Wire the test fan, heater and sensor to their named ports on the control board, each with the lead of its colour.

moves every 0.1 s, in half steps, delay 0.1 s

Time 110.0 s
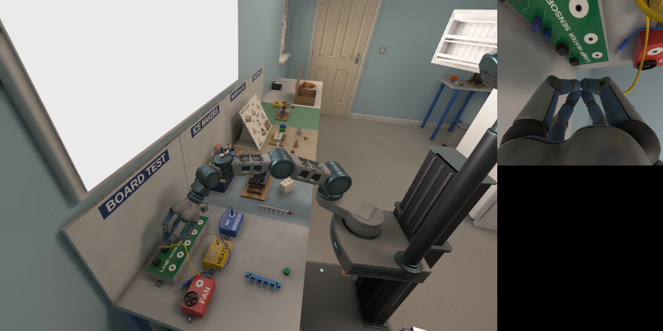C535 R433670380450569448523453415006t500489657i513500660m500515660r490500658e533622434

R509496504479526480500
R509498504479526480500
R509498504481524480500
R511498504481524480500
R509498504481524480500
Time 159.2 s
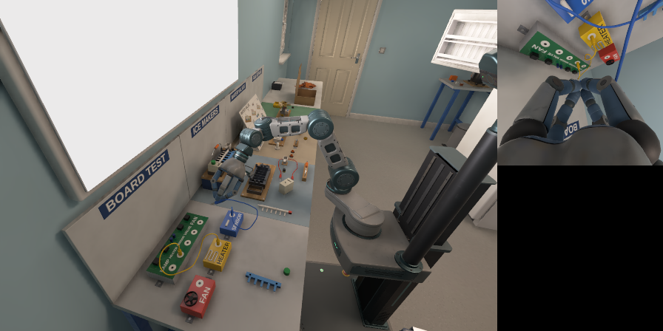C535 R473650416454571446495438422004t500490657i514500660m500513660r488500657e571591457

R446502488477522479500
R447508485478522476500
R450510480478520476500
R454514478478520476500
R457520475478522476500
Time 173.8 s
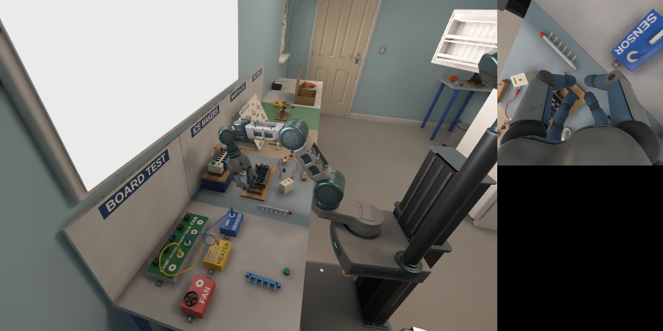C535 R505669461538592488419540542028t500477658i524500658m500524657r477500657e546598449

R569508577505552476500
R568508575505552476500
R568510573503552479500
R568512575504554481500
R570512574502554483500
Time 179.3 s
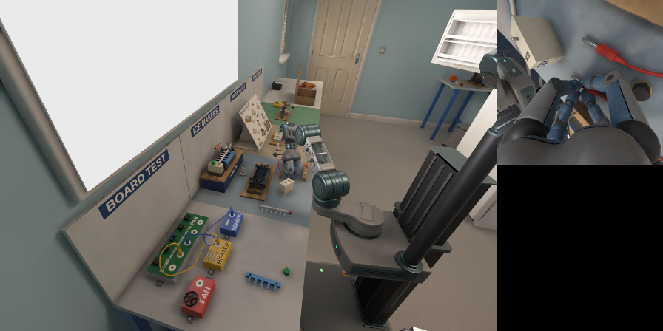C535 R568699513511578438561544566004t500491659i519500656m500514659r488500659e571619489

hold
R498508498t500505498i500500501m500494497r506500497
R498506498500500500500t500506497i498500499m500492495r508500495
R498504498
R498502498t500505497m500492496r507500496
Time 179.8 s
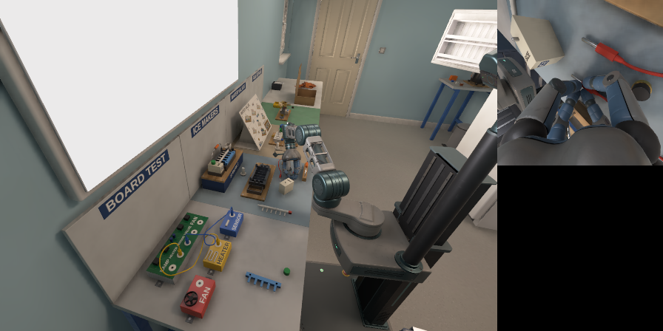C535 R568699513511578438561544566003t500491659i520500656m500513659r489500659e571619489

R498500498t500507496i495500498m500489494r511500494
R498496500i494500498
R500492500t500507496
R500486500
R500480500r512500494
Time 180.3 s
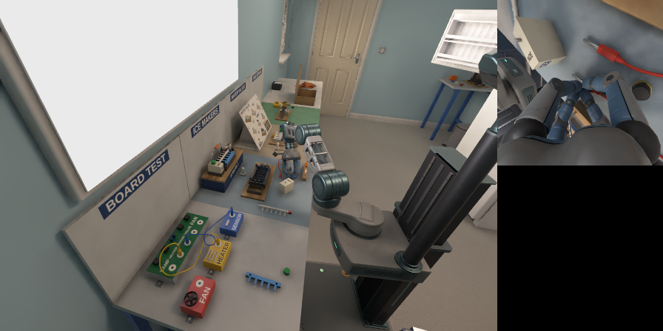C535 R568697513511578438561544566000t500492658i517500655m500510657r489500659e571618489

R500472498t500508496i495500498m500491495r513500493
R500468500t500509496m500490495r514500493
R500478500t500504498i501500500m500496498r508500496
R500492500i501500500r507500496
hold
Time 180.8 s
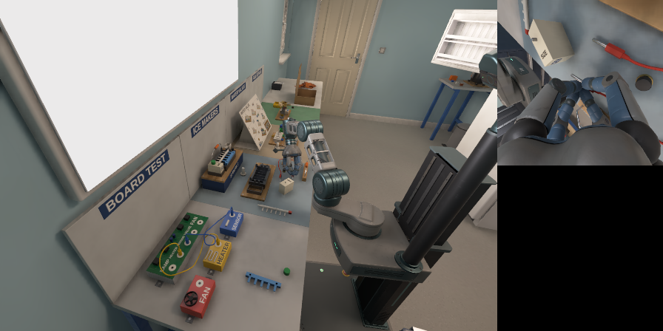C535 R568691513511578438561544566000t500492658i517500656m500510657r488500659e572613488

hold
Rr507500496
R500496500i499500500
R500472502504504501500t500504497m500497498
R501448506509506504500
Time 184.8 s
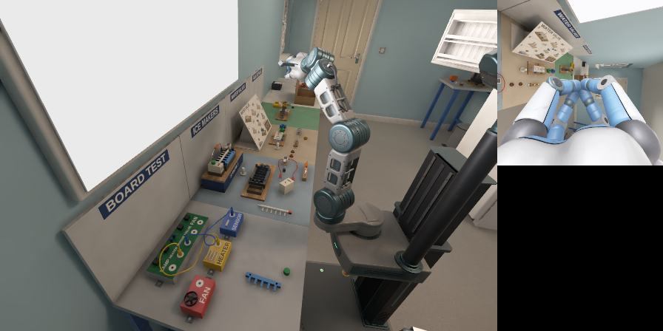C535 R550555521482532593574442534000t500490657i513500658m500509658r487500658e581580413

R498492492502500502500t500502500i496500499m500499499r502500499
Rm500499500r502500500
hold
R500506500498500500500t500492500i505500499m500509500r494500500
R502536502485500499500t500484500i513500499m500516499r487500499
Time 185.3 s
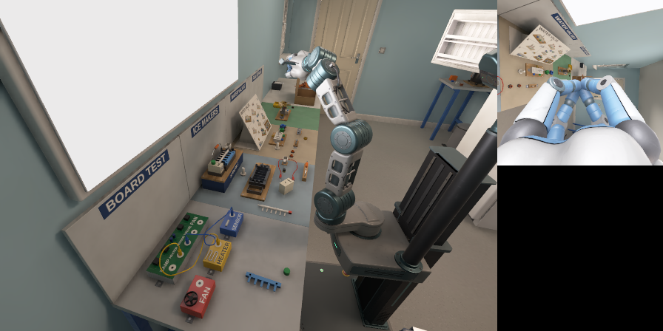C535 R549553519481530593574442534001t500490658i513500659m500510658r486500659e582580411

R505568503472500496500i512500499
R507592505462500494500i508500499r492500499
R507606505454500496500m500503500r498500500
R508612506452502495500t500500499
R508612508452502495500i499500500r501500500
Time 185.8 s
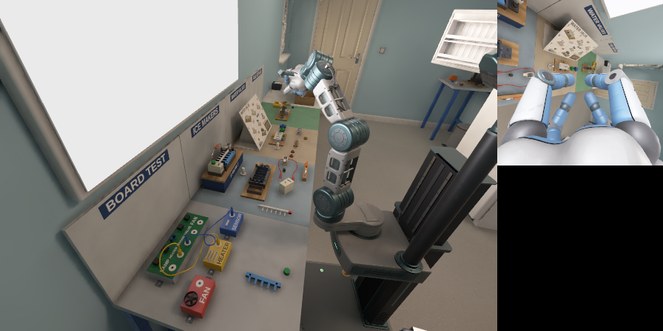C535 R551575519482558580573453550031t500475658i525500657m500525657r474500658e581580415

R510612506450500495500t500501500m500499500
R513614505449500493500r501500500e477510561
R512614508449502493500e472514568
R510614506449500493500t500501500m500499500r501500500e483512569
R517614511449500493500r501500500e493510576
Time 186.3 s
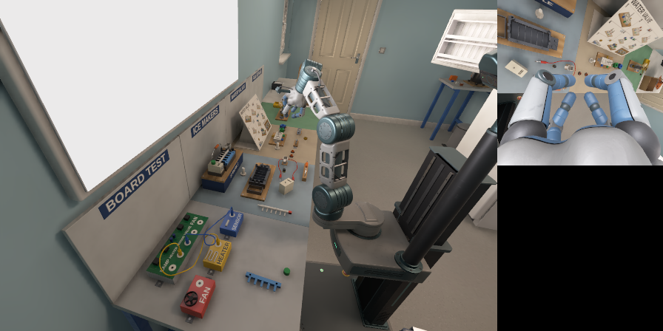C535 R553606519488588546571476566030t500476658i524500657m500524657r475500658e576582429

R517614511451500493500e493514579
R514612509451500493500
R516612509451500493500
R521612510452500495500
R521612510454500494500
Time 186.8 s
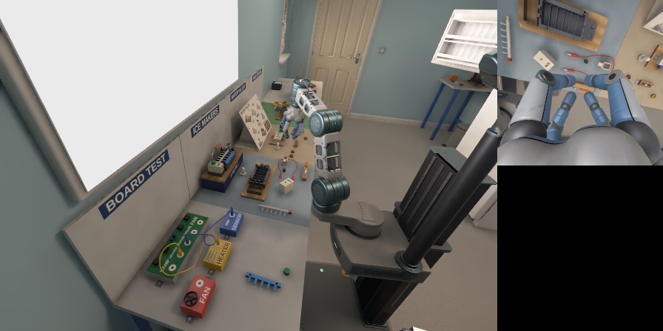C535 R558641521495600497571505570028t500476658i524500657m500524657r476500658e573589455

R523612511454500494500
R527612512454502496500
R529612512454502498500
R529608512455502500500
R529600512457504502500
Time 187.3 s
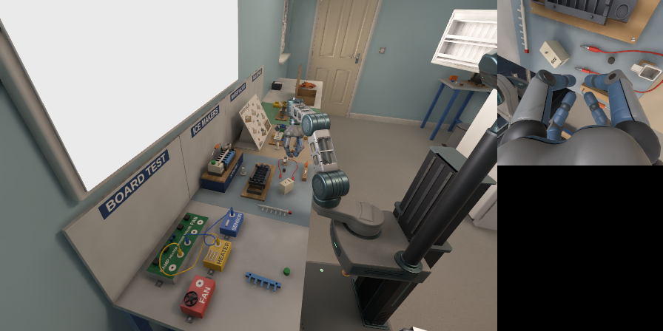C535 R566671522498589455572532561028t500476658i524500657m500524657r476500658e574604483

R529588510464506502500
R520566506474504502500
R511548504484502502500
R504534501492502500500
R502526500498500498500
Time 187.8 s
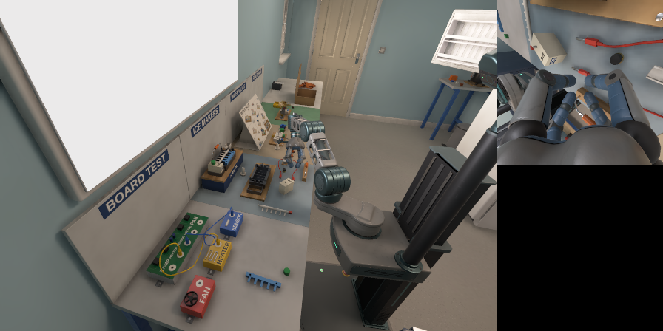C535 R570687524496577436574546550028t500476658i524500657m500524657r476500658e577619498

R500514500
hold
hold
R500498500500500500500
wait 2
R498508480
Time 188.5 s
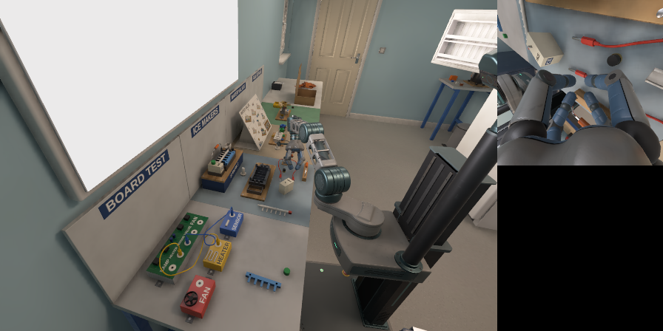C535 R570689524497577436574545550028t500476658i524500657m500524657r476500658e577620498

R495516460
R491522453500502500500
R493526461
R497526470
R497522478
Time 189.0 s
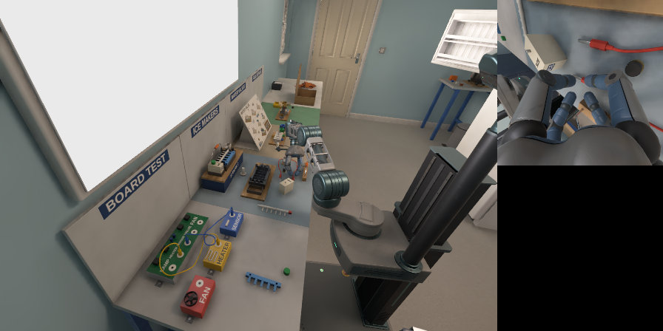C535 R569694514496577436574546550028t500476658i524500657m500524657r476500658e573622492

R498518484
R500516490
hold
R500502498
hold
hold
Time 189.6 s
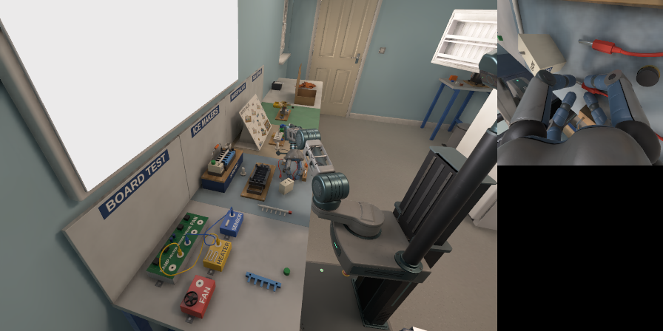C535 R569698511496577436574545550027t500476658i523500657m500523657r476500658e572624489

R500506500t500505500i496500501m500496501r505500500
R500510500
R500510500t500505500i497500501m500496501r505500500
R500510498t500505500i497500501m500496501r505500500
R500510498t500505500i496500500m500496500r505500500
Rt500505500i496500500m500495500r505500500
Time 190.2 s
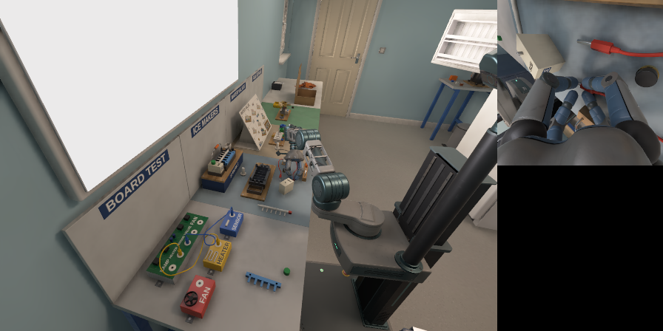C535 R569699511496577436574545550014t500483658i518500657m500517658r483500658e572625489

Rt500505500i495500500m500494500r506500500
Rt500505500i495500500r506500500
Rt500505500i494500500m500493499r506500500
R499512496t500506500i493500499m500492499r506500500
Ri492500499m500491498r506500499
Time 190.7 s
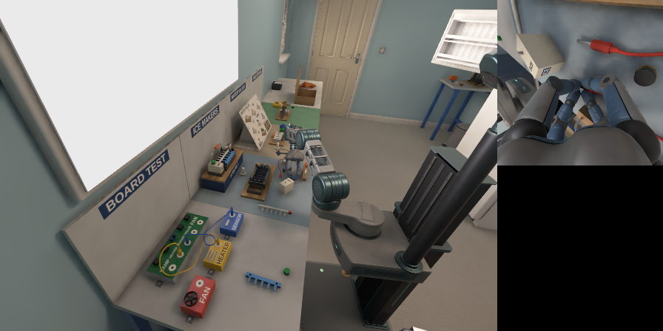C535 R569698512496577436574545550008t500489658i517500659m500516659r488500659e572625489

Ri491500498m500490498
R499512494t500504498i490500498
R499510494t500505497i493500497m500492496r507500497
R499508494t500507496i489500494m500488494r510500495
R499506494i489500494
R499502496t500506497
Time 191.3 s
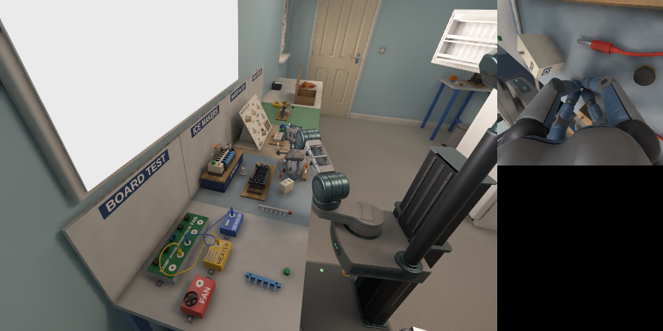C535 R569698512496577436574545550006t500491659i516500660m500516661r489500660e572625489

R499498496r509500495
R500490498t500505497
R500480500r508500495
R500472500t500506497i490500496
R500468500
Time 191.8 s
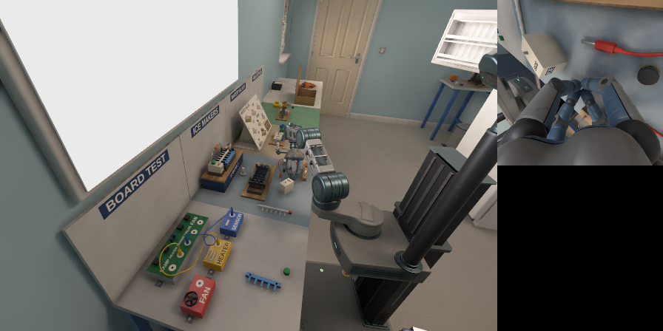C535 R568695511496577436574545550003t500491659i515500659m500513660r489500659e572621488

R500478500t500505497r508500496
R500492500r507500496
hold
hold
Rt500504497
R500486502502502502500r507500496
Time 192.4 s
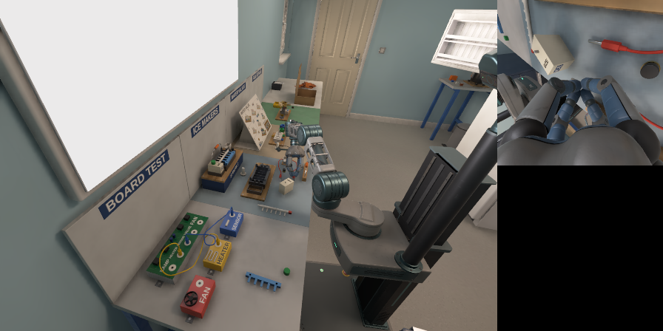C535 R568691511496577436574545550003t500491658i514500659m500513660r489500659e573619488

R501460504505504505500r506500496
R502440510513506505500t500504498
R503436522521504503500r506500497
R504440534529500502500r506500497
R504446546534498498500t500503498
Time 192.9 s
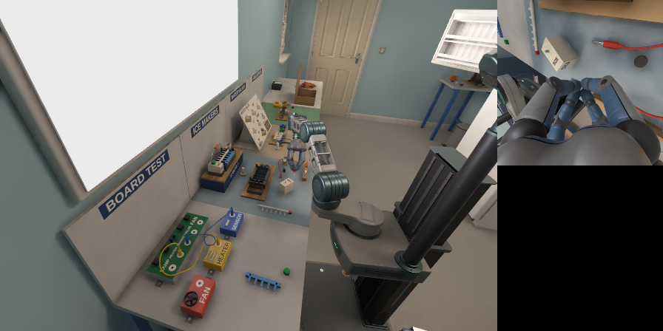C535 R569679515492584446574541553003t500490658i514500659m500513660r489500658e575610482

R506450552536498498500r505500497
R504454554536498498500
R505456556538496495500
R505458558537496494500
R506458560537496494500
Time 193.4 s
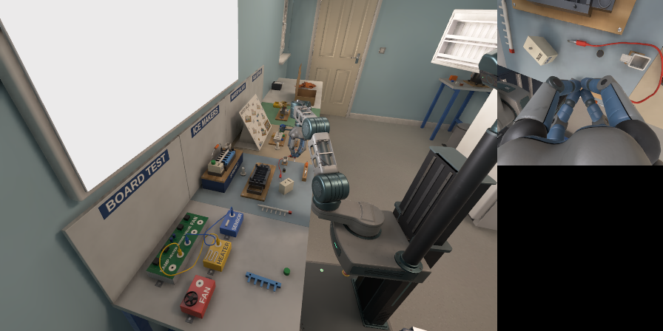C535 R570667530495597478573519565004t500490657i514500659m500513660r489500658e574604477

R506456562538496495500
R504454561538496495500
R499452560537496494500
R494448557537496494500
R492440553537494494500
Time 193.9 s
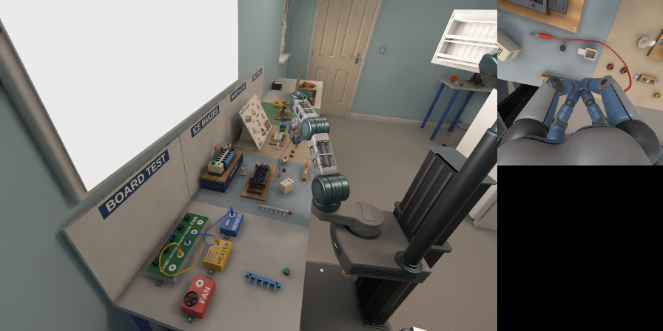C535 R571656546500600508571495570004t500490657i514500659m500513660r489500658e573604474

R486434548538494495500
R477428544538492497500
R471424533536492498500
R464418521536490498500
R457412508535490500500
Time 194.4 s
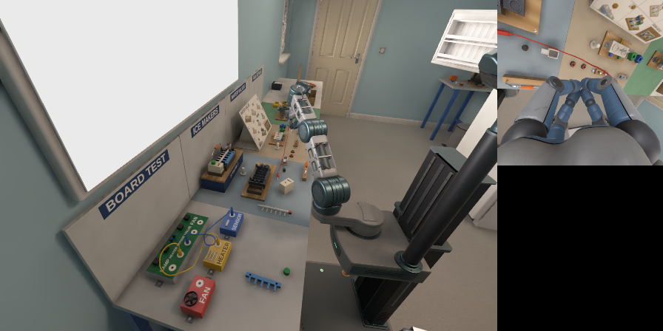C535 R566635560501590544566466567004t500490657i514500659m500513660r489500658e568605469

R454410496533492503500
R458408485531492503500
R462408476528494504500
R470406466526496506500
R477408460524496507500
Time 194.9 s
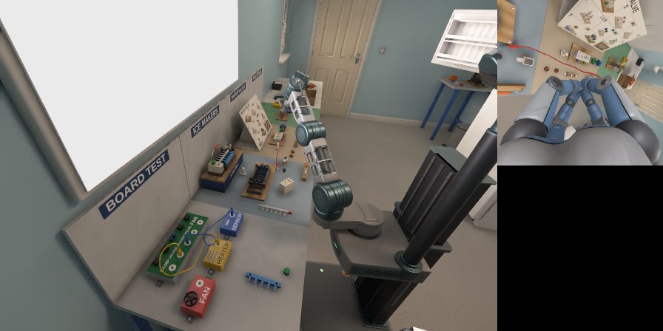C535 R554610557495573568562450560004t500490657i514500659m500513660r489500658e565602458

R483410453522496507500
R488410447521498510500
R493412442521500510500
R496414439519498510500
R498416439519498510500
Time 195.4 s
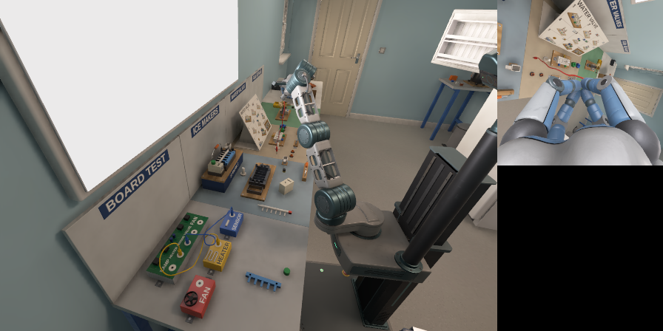C535 R551587546488559580565444551003t500490657i514500659m500513660r489500658e564598448

R499420441519498510500
R499422443519498510500
R498426445518498508500
R499432449518496508500
R499436451516496509500
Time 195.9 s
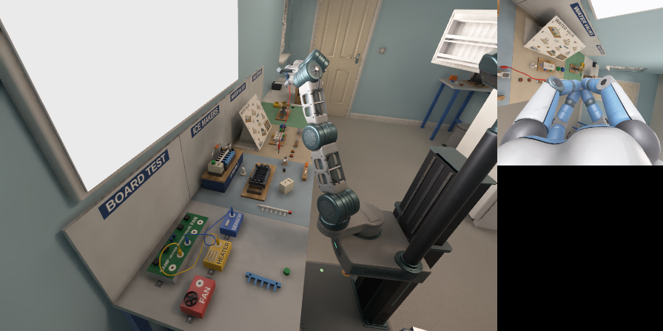C535 R550565530482543588569442543003t500490657i514500659m500513660r489500658e566592435

R498446455514496507500
R497462460509496504500
R498478472505498503500
R499492488
hold
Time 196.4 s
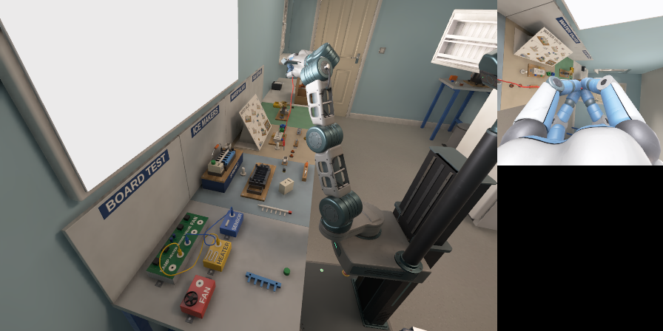C535 R549552518476532592571442539003t500490657i514500659m500513660r489500658e568590427

hold
hold
R500498500
hold
hold
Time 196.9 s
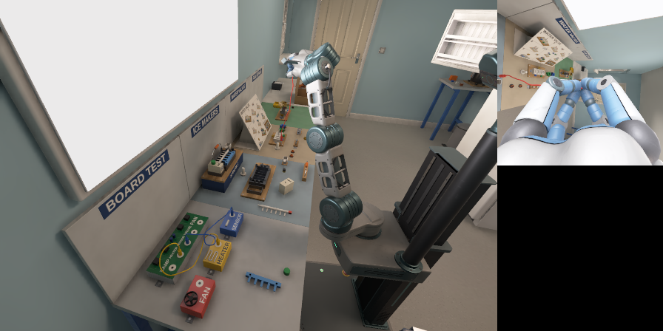C535 R549552518476532592571442539003t500490657i514500659m500513660r489500658e568590427

hold
hold
hold
hold
hold
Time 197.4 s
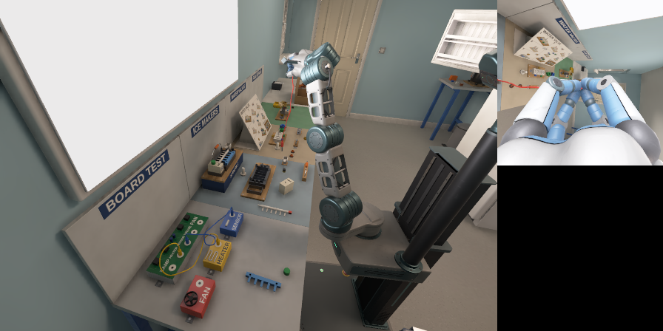C535 R549552518476532592571442539003t500490657i514500659m500513660r489500658e568590427

hold
hold
hold
hold
hold
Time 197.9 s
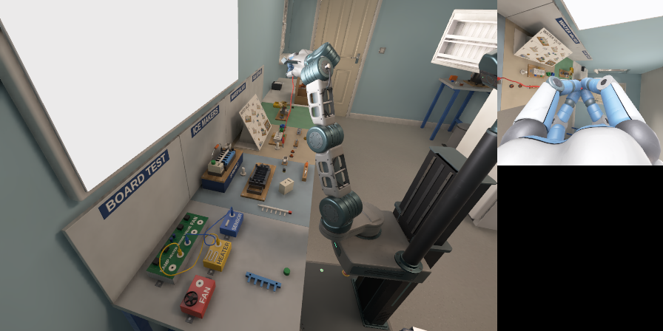C535 R549552518476532592571442539003t500490657i514500659m500513660r489500658e568590427

hold
hold
hold
hold
hold
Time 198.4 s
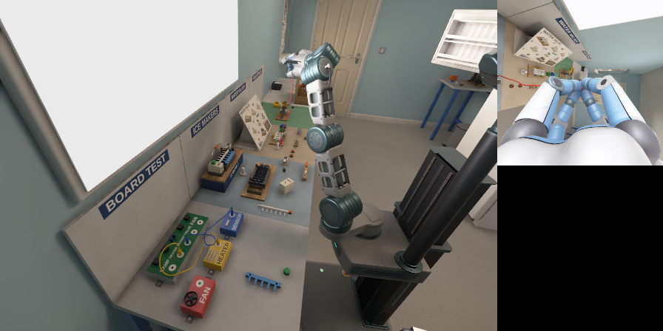C535 R549552518476532592571442539003t500490657i514500659m500513660r489500658e568590427

hold
hold
hold
hold
hold
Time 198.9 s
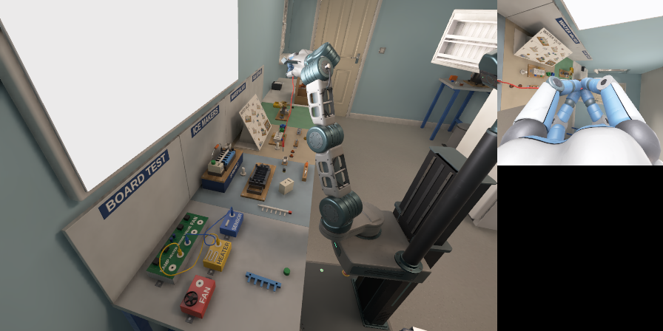C535 R549552518476532592571442539003t500490657i514500659m500513660r489500658e568590427

hold
hold
hold
hold
hold
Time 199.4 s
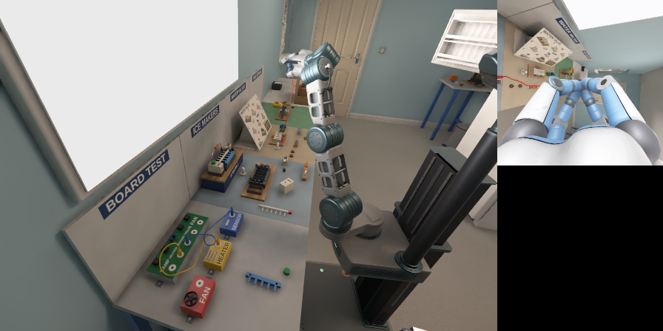C535 R549552518476532592571442539003t500490657i514500659m500513660r489500658e568590427

hold
hold
R498502474497496503500
R494504448491494506500
R493502426490490509500
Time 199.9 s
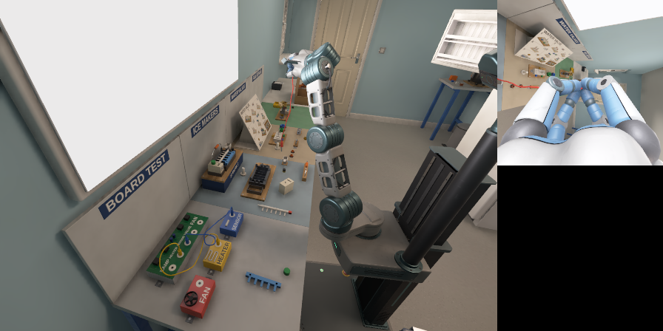C535 R549553515474533591572443541003t500490657i514500659m500513660r489500658e569588423

R493504417487488507500
R493506413487488507500
R491506408485486507500
R490508404485484505500
R492508401485482505500
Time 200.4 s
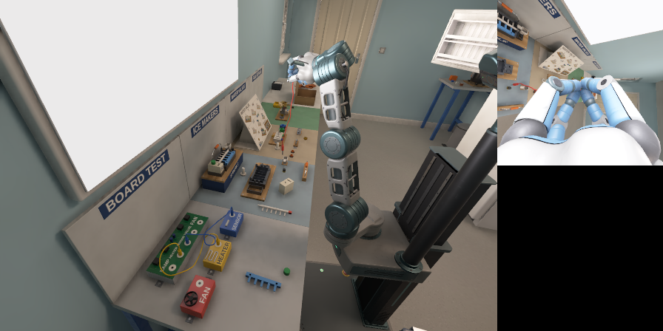C535 R546554494463540584570453554003t500490657i514500659m500513660r489500658e575584409

R491508397485480505500
R491508397486478503500
R491508399486476503500
R491508397488474503500
R491508397490472500500
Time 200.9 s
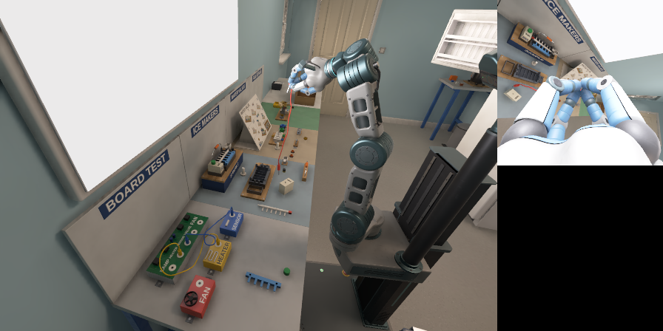C535 R543556463445548568558465573003t500490657i514500659m500513660r489500658e594580387

R491506397489470498500
R489508398491468498500
R485510399491468498500
R483514399493468495500
R478522402494466493500
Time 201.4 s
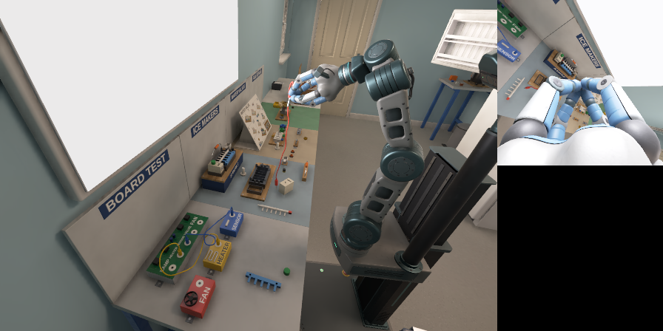C535 R540559438430553548537470588003t500490657i514500659m500513660r489500658e606581379

R471532408494466491500
R464540414495468489500
R459548419497470486500e508496498
R455556426498474484500
R448562436500478484500
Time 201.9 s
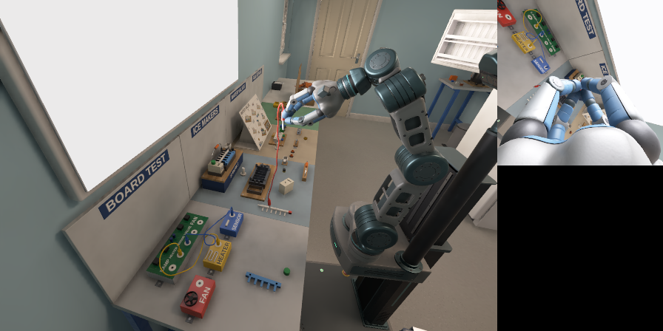C535 R531570411426563522505472596003t500490657i514500659m500513660r489500658e614580376

R444568445503480485500
R449566454503484487500e481504541
R452562462504486489500e497506550
R454562459504486491500e499508551
R449568454506486492500
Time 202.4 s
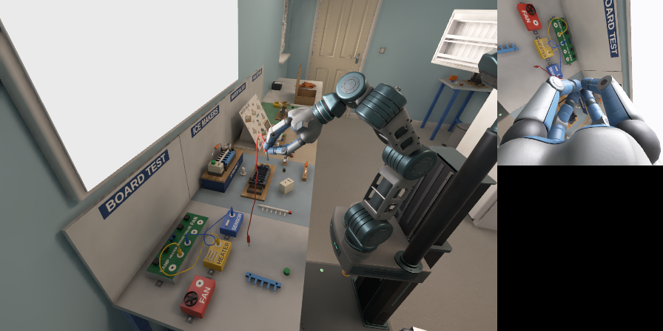C535 R517588397431571514486469594003t500490657i514500659m500513660r489500658e611581386

R441572450508486492500
R443572449509484494500
R443574449508484498500
R443576449508486500500
R443574449509484502500
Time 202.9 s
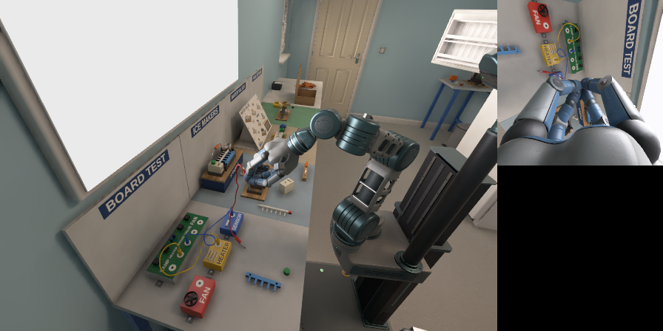C535 R502608384434574512473462588003t500490657i514500659m500513660r489500658e605582394

R445574447509484502500
R445576449509484504500
R443576447510484508500
R443576447509484510500
R445578449507484511500
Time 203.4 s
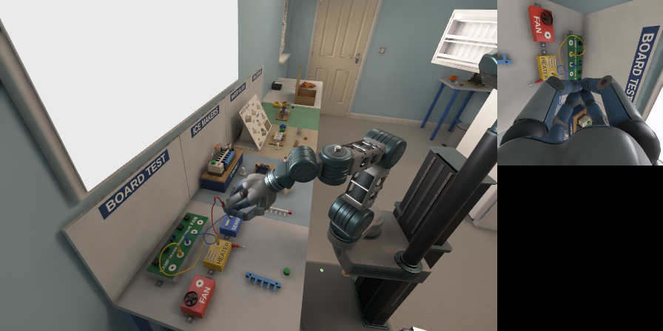C535 R486628371429570511464451580003t500490657i514500659m500513660r489500658e595581392

R446580451505482513500
R448580452505482513500
R453582457503484514500
R458582460503484514500
R466582467501486512500
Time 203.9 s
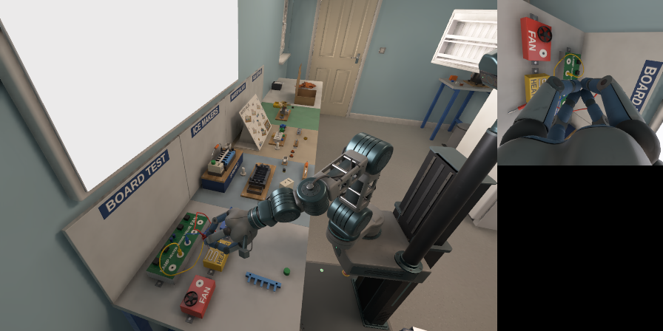C535 R474647360422562505459443571003t500490657i514500659m500513660r489500658e584581386

R474578475500490508500
R482572484499492504500
R490564490498494502500
R495558497500496500500
R500552500500496498500
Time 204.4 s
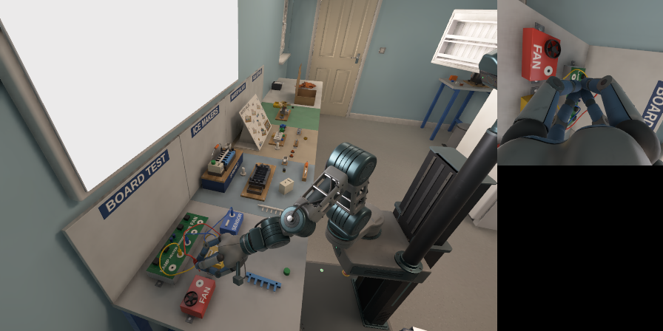C535 R467667354418557499457439567003t500490657i514500659m500513660r489500658e570585378

R500546500499498496500
R500540500501498496500
R500536500
R500530500500498498500
R500520502
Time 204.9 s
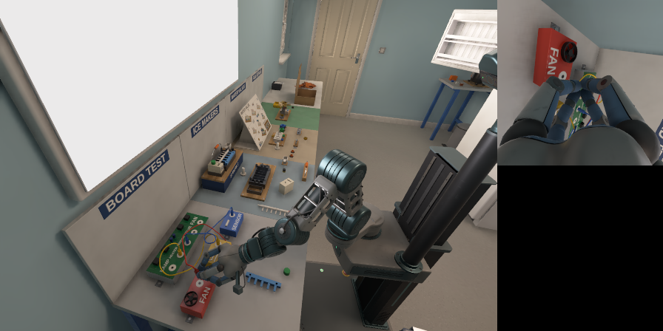C535 R467680354419559497454440565003t500490657i514500659m500513660r489500658e563589374

R500508502
hold
hold
hold
hold
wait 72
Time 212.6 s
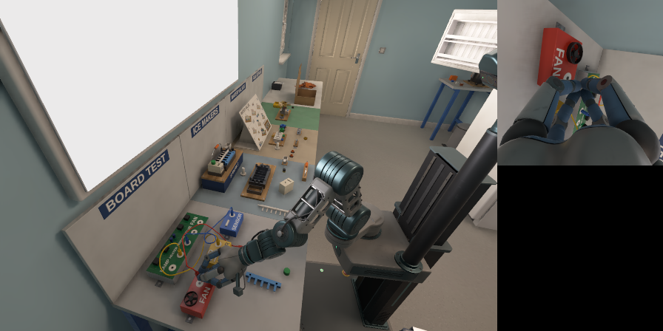C535 R467682354419559497454440566003t500490657i514500659m500513660r489500658e562589374

hold
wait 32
R498504498501500512500
R496506499499500525500
R499508496498500519500
R500506500
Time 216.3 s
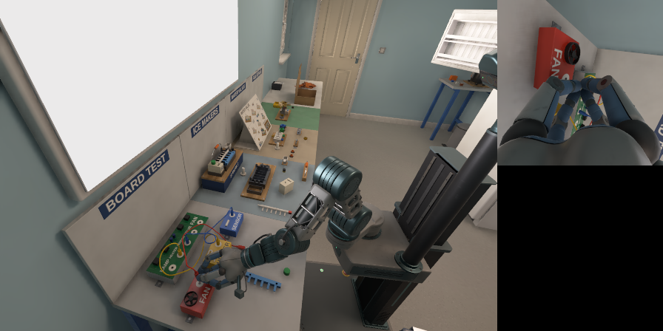C535 R466683353413550496460436566003t500490657i514500659m500513660r489500658e560592370

R500506502
R500508500
R500512498
R500512500
R500514502
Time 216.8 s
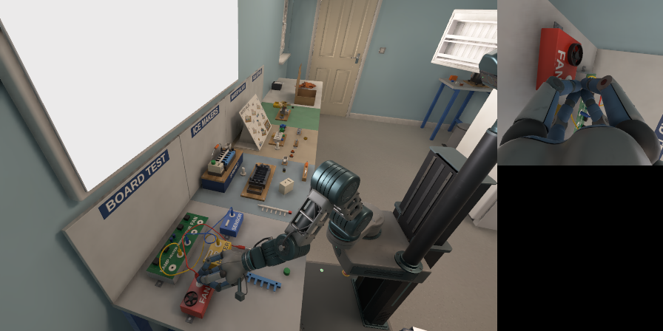C535 R466685354413550497461436566003t500490657i514500659m500513660r489500658e558594368

R500514500
R500514500
R502512500
R500512500
R500510500
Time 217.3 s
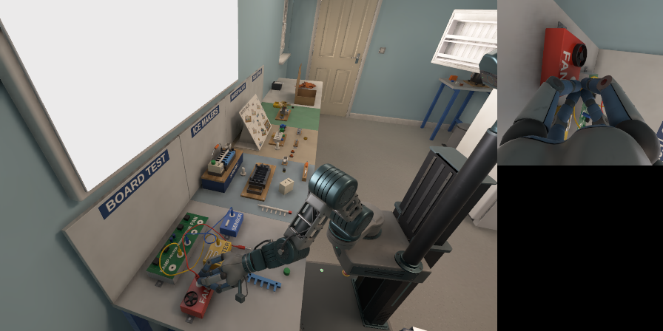C535 R466688354413549496461436566004t500490657i514500659m500513660r489500658e557595367

hold
hold
hold
R498502502501500494500t500502499
R498500502501500487500t500496500i497500497m500497497r498500499
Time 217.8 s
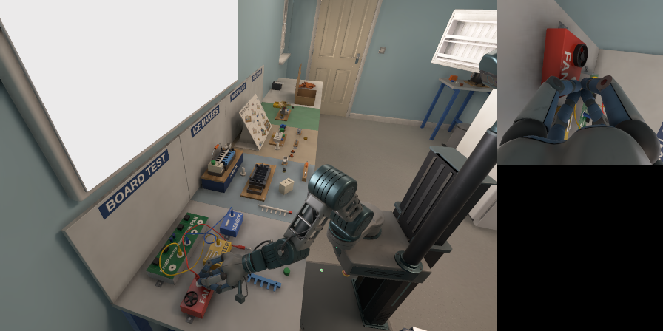C535 R466688354413549496461436566004t500490657i514500659m500513660r489500658e557595367

R498498500502500481500t500483501i508500498m500509498r485500500
R498496500501500475500t500476500i515500498m500516498r477500500
R496492501500500471500i516500499m500517499
R498488500501500469500i511500500m500511500r489500500
R500488498501500469500i505500500m500505500
